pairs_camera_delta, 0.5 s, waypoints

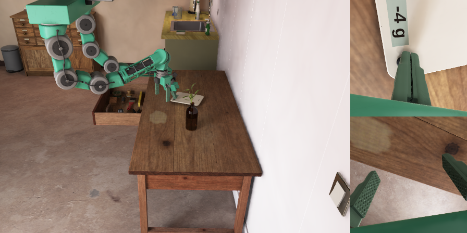R -76 -124 1820, -1 86 51, 57 42 -70, 104. L 6 -132 2273, 32 78 53, 77 11 -63, 0. Base. Camera 1753, 1 -87 -49

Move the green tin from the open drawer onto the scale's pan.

R: position x=-1 y=+0 z=+0 | L: position x=-79 y=-76 z=+6 rotation rx=+1.5 ry=-10.7 rz=-3.3 grip=+58 | base forward=+0 left=+0 turn_left=+0.0
